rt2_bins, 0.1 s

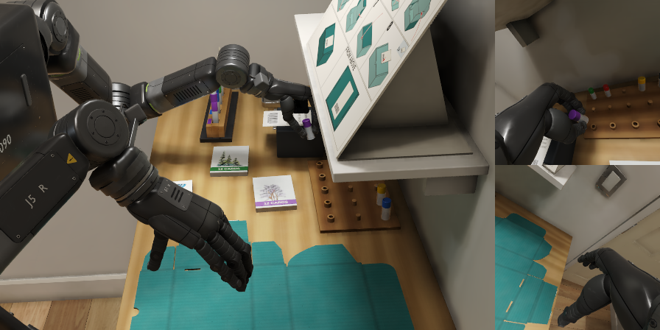R 407 -200 261, 0 0 -100, 100 0 0, 96, tips 15 -12 123, 21 106 124, 4 106 125, -13 107 122, -28 104 102. L 492 431 108, 32 -9 -94, -82 -53 -22, 9, tips 16 -34 124, 24 -59 125, 7 -57 125, -10 -42 56, -21 -42 51. Base. Camera 598 -794 807, -17 83 -54, 99 17 -5

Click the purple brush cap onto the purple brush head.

0 128 128 128 128 128 128 0 128 128 128 128 128 128 128 128 128 128 128 128 128 128 128 112 137 134 127 132 129 255 128 128 128 128 128 128 128 128 128 128 128 128 128 128 128 128 128 128
